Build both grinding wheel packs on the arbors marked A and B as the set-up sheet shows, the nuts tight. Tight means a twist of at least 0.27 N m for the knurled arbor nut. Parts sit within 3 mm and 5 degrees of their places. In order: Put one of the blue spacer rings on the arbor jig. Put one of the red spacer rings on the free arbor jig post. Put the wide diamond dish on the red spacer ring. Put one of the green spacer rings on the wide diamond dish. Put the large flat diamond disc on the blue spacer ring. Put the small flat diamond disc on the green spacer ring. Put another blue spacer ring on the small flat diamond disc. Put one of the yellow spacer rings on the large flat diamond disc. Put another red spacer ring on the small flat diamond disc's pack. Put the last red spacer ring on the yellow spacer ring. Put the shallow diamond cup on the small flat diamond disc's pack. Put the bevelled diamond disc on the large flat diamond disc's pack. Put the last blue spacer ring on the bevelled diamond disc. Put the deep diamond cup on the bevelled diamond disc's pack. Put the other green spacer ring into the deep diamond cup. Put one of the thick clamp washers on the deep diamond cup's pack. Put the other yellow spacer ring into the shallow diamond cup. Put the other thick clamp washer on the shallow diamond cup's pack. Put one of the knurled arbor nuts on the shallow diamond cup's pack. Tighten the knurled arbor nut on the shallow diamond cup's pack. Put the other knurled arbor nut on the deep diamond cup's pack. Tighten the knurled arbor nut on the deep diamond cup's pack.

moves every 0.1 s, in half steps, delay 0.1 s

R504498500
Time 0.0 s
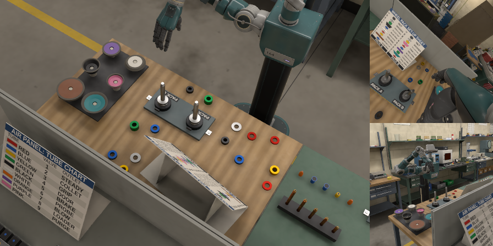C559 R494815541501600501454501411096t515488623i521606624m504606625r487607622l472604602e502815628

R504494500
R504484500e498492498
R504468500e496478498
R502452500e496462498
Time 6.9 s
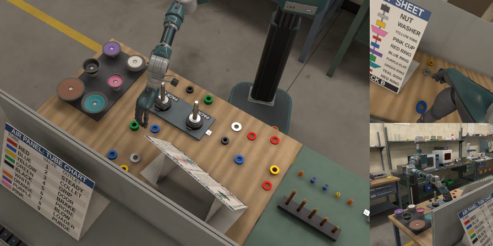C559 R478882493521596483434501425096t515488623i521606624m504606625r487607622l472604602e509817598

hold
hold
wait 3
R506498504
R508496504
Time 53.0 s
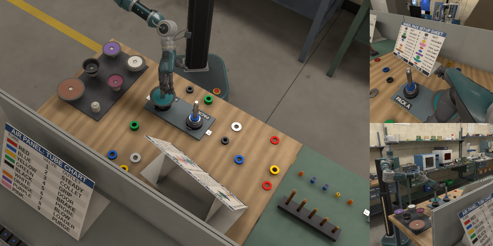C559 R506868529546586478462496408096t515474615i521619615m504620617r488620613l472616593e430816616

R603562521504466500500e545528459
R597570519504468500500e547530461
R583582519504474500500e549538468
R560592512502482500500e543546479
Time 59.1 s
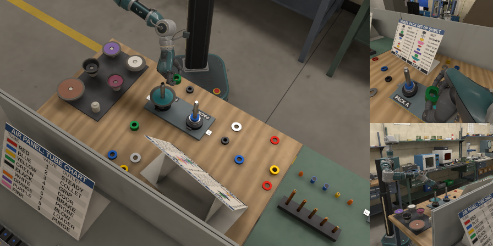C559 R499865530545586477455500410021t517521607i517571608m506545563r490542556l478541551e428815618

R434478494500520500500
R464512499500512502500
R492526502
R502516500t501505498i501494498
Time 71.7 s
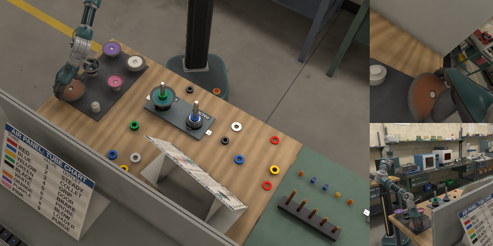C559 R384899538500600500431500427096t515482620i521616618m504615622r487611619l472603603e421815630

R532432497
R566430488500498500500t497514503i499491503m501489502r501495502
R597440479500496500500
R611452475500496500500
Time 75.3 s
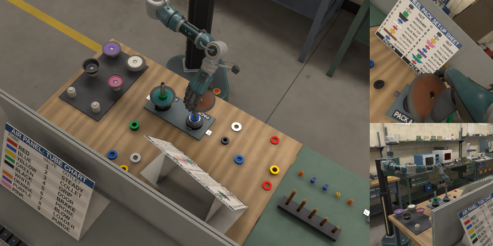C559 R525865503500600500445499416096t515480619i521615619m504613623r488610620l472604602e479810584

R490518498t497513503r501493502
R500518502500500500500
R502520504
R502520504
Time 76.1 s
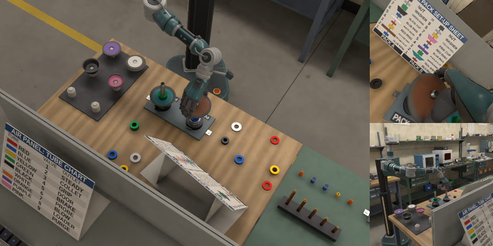C559 R522874502504600497445500416096t515481619i521615619m504614623r488610620l472605602e477815585

R496530506479500469500
R496534506477500465500
R496538504477500465500
R496552504481500471500
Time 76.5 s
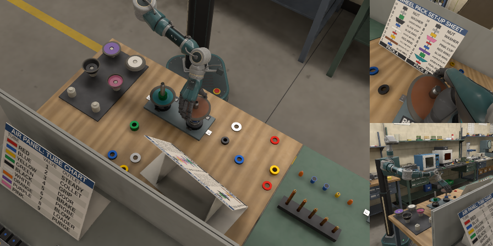C559 R522879503525595483445500416096t516481619i521614619m504613623r488610620l472605602e466820589

R498564502487500480500
R498566502492500488500t496513503i498494502
R500556502
R500538500e510514500
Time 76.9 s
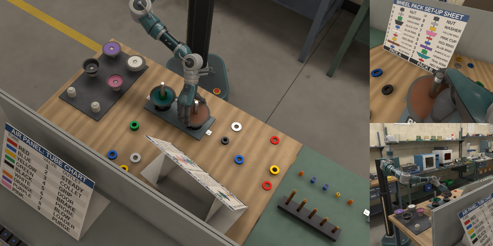C559 R522890503537590476445500416096t516481619i521614619m504613623r488610620l472605602e462828594

R500524500
hold
Ri500495502
hold
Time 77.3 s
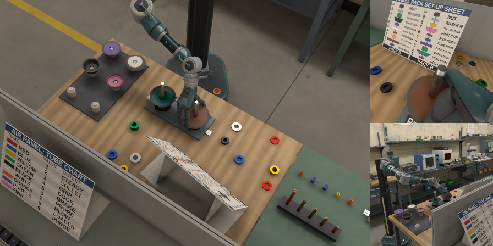C559 R522894503537589475445499416096t515481619i521614619m504613623r488610620l472605602e463830594

hold
R502498502500500500500
hold
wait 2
R502496504
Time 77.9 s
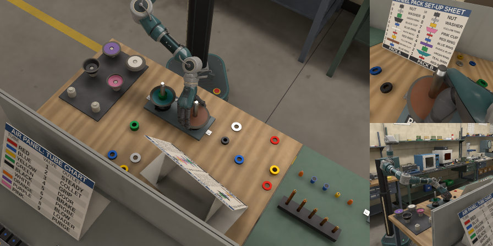C559 R522894503537589475445499416096t515481619i521614619m504614623r488610620l472605602e462830594

Ri499496501r501491503
hold
hold
hold
hold
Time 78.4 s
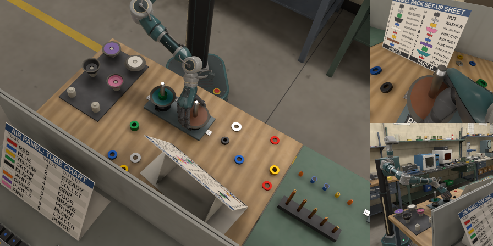C559 R522894503537590475445499416096t515481620i521614619m504614623r488610620l472605602e462830594

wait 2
Rt497509502i499496501m501491501r501492502
Rt499504501i500499501m500497501r500497501l500501500
Rt500499500i500501500m500501500r500501500
Rt500498499i500501499m500501499r500501499l500501499
Rt500498498i500502498m500501498r501501499l500502499
Rt499498498i500503498m500502498r500502498l500503498
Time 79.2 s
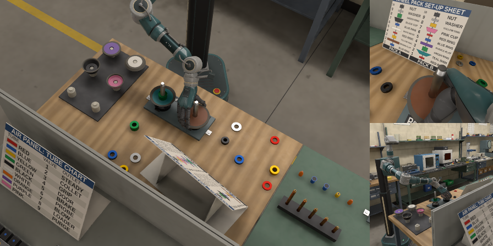C559 R522893503537589475445499416096t515480619i521615618m504616622r487612620l472605601e462830594

Rt499496498i500506496m500506496r500505497l500506496
Rt499490494i500510492m500510492r500512491l500512490
Ri500508494m500508493
Ri500504498m500504496
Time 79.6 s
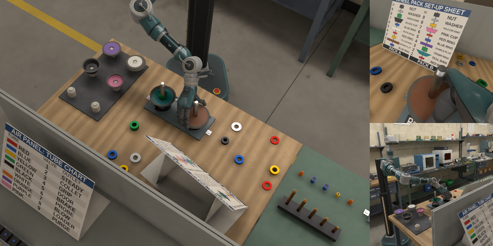C559 R522893503537589475445499416096t515474616i521621614m504622617r487618615l472612597e462830594

Rt501498498i500499501r500503497l499504496
R502486502r500501499
R500470500502500500500
R500440500m500499500
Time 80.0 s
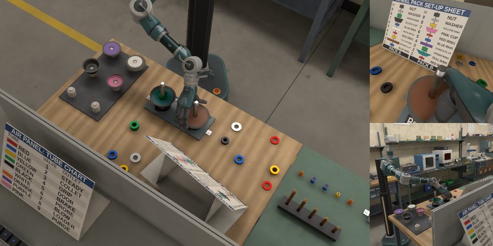C559 R522893503537590475445499416096t515468611i521624612m504626613r487625609l471620589e462830594

R502418502
R502400504e484454494
R504396506e484448494
R504400504
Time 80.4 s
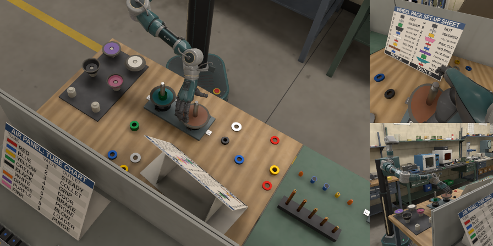C559 R522878503537590476445500416096t516468611i521624612m504625613r487625609l471621588e459823594

R504412504
R502434502
R502458504
R502482504
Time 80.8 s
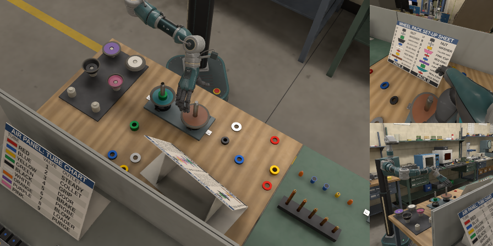C559 R522861503537590476445500416096t516468611i521624612m504625613r487625609l471621588e457815593

R502492502
hold
hold
hold
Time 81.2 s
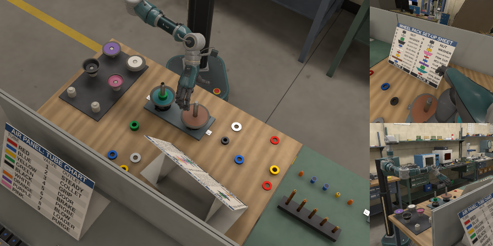C559 R522859503537590476445500416096t516468611i521624612m504625613r487625609l471621588e457815593

hold
hold
hold
R500500502
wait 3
R502498504 B501502498
B503507493
B507515484
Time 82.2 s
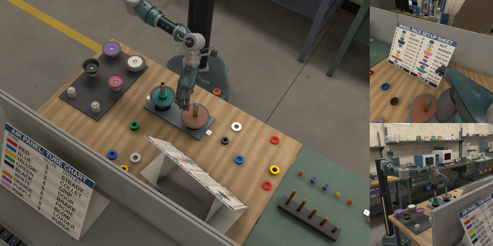C559 R522859503537590476445500417096t516468611i521624612m504625613r487625609l471621588e457815593

B512525475
B517534466
B521542458
B524548450
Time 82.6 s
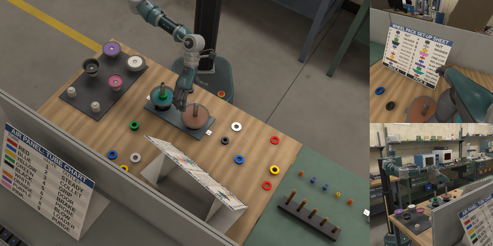C559 R519859500535590473439500421096t516468611i521624612m504625613r487625609l471621588e461815594

B527554444
B530559439
B533563435
B535565432
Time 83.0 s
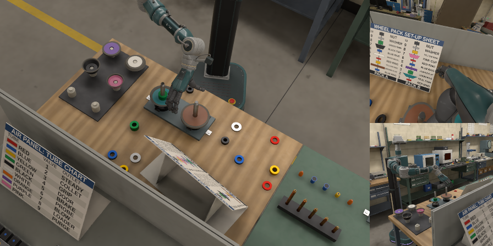C559 R513859496530590468427500431096t516468611i521624612m504625613r487625609l471621588e469815598

B536566430
B536566430
B535566431
B533563434
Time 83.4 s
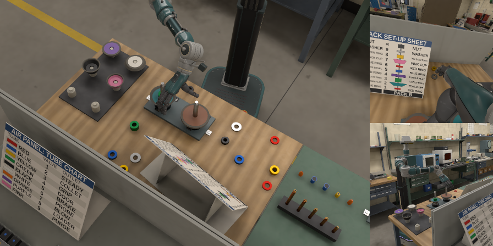C559 R504859491523590463415500447096t516468611i521624612m504625613r487625609l471621588e481815600

B531560438
B528555443
B525550449
B521543455
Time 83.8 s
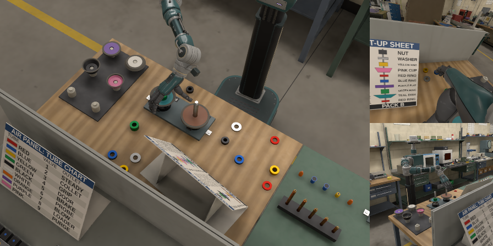C559 R496859489517590459408500462096t516468611i521624612m504625613r487625609l471621588e491815601

B518535463
B513527472
B509518481
B504509490
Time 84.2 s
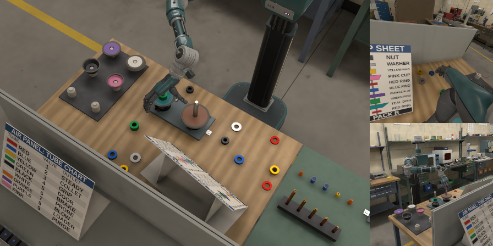C559 R491859489513590458404500471096t516468611i521624612m504625613r487625609l471621588e498815600

hold
hold
hold
hold
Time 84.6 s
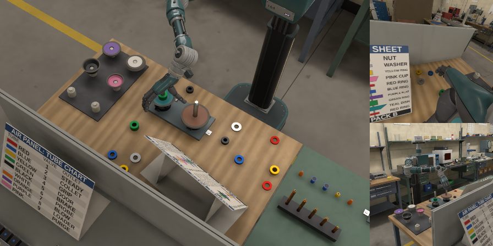C559 R490859489512590458404500472096t516468611i521624612m504625613r487625609l471621588e499815600

hold
hold
hold
hold
R497498522502498500500t500505503i500497503m500496503r500496503l501496504
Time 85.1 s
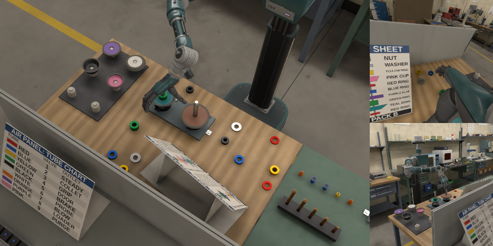C559 R490859489512590458404500472096t516468611i521624612m504625613r487625609l471621588e499815600

R489500544504494502500t500509506i500491507m500490507r500491507l501491508
R476508575506490502500t500512508i500488509m500488509r500488508l501489510
R469518595508486504500i500487509m500488508r500488508l500490508
R465524609510486504500t500505503i500493504m500495503r500495503l500495504
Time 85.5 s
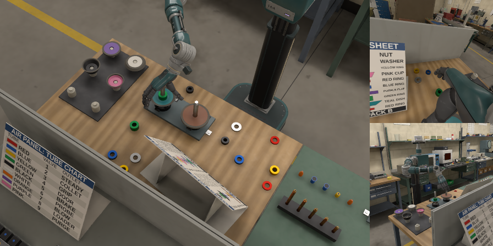C559 R488859496513591460405500469096t515476617i521617618m504616620r488617615l472613596e496815607

R467526611510484504500t500503501i500495503m500495502r500496503l500496503e485492604
R467524611510484502500t500504502r500497502e491486604
R467524611510486502500t500501500i500497501m500497501e497486604
R465526611510486504500t500505501i500494502m500497501e503488602
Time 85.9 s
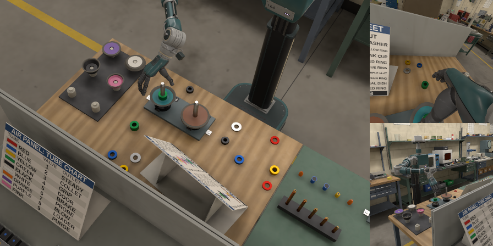C559 R480864519514593467409500459096t515483620i521609623m504609624r488610620l472607601e493813628

R463526609510484506500t500502501i500499500m500501500e507484594
R459526609510484506500t500506502i500498501m500499500
R455524607510484504500t500513504i500496502m500497501
R451526605512484504500t500499500i500502499m500501500
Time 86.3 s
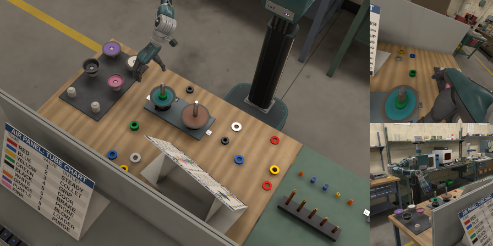C559 R472870541514596475414499450096t515487622i521605624m504608624r488608621l472606601e494810648

R447528602510484506500m500502500
R443528598510484506500
R439528596510484506500t500497499
R433528592510482508500
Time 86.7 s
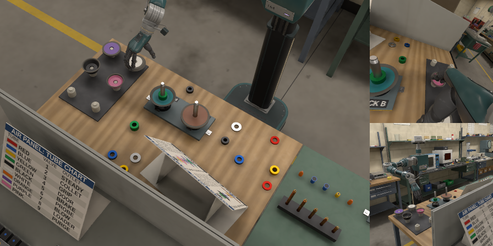C559 R461876562513598483420500440096t515487622i521603625m504608625r488608621l472606601e499808662

R431530590510482508500
R427530586510482508500
R425530584510482508500
R421528582510482510500
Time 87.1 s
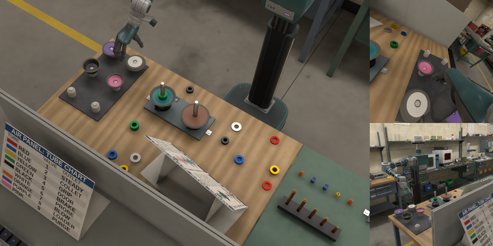C559 R447882580509599490427500431096t515486622i521603625m504608625r488608621l472606601e501807668

R421528580508482510500
R426528576508482510500
R434526570508482510500
R450522554506486508500e489516474
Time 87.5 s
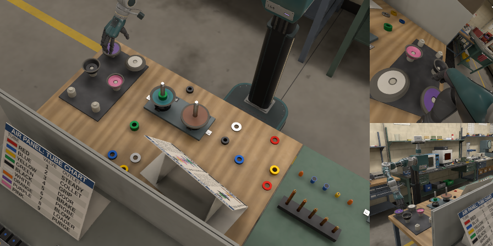C559 R430888596504600497436500423096t515486622i521603625m504608625r488608621l472606601e501808667

R469518535504490506500e491512476
R487510518
hold
hold
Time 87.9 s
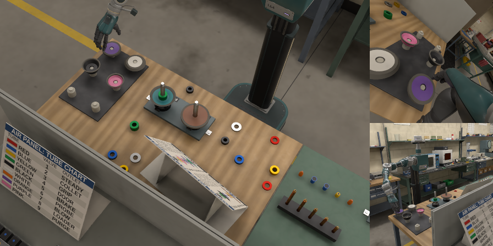C559 R422892605500600500442500418096t515486622i521603625m504608625r488608621l472606601e499810664

hold
hold
hold
R504496498
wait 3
R509498476
R513502456
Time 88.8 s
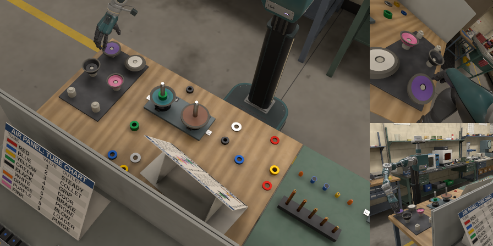C559 R422892605500600500442500419096t515486622i521603625m504608625r488608621l472606601e499810664

R513518456
R509532478
R506534494
R504524500
